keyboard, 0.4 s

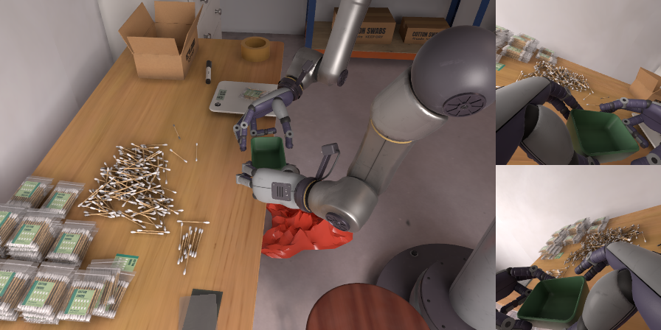R 35 596 719, 1 50 -87, -100 0 -2, 92, tips 17 -2 137, 27 106 138, 5 105 138, -11 31 88. L 38 600 635, -3 50 87, 100 -1 4, 66, tips 17 -10 137, 26 -93 138, 6 -91 138, -11 -28 70. Camera 695, -1 68 73, 100 1 0

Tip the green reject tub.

L> a6 r5 s54 l2 x15 thumb -1 3 1 index 1 0 -1 middle 0 -2 1
